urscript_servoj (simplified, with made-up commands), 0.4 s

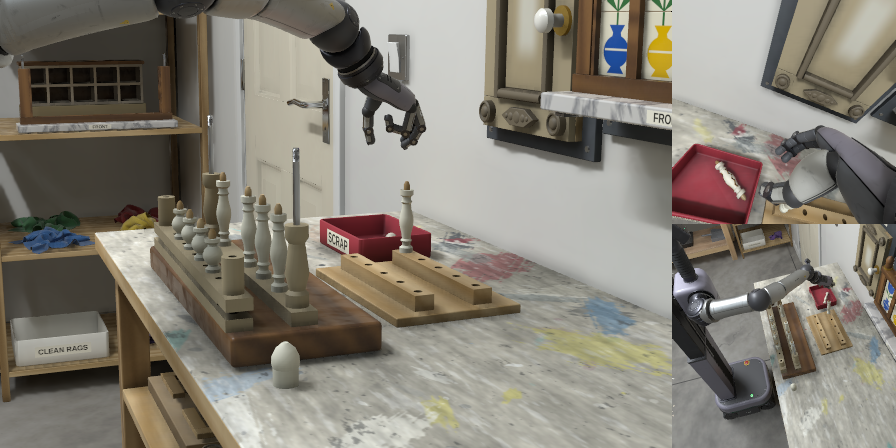R joints 107 23 61 69 -90 -42 78, 677 -30 187, 6 42 -91, 95 -29 -7, 36, tips 12 15 105, 20 64 105, 6 64 105, -8 33 55. Torso joints 826. Base. Camera 74 -1413 364, 35 92 -20, 94 -35 0
servoj([1.8749, 0.3993, 1.0695, 1.1976, -1.5741, -0.7308, 1.3599])
rq_move(140)
set_thumb([0.012, 0.015, 0.105])
set_index([0.020, 0.064, 0.105])
set_middle([0.006, 0.064, 0.105])
set_ring([-0.008, 0.033, 0.055])
set_torso([0.826])
set_base([0.000, 0.000, 0.0000])

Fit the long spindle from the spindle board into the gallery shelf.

servoj([1.8878, 0.3980, 1.0214, 1.1504, -1.5965, -0.8242, 0.9224])
rq_move(141)
set_index([0.020, 0.063, 0.106])
set_base([0.000, 0.000, 0.0001])
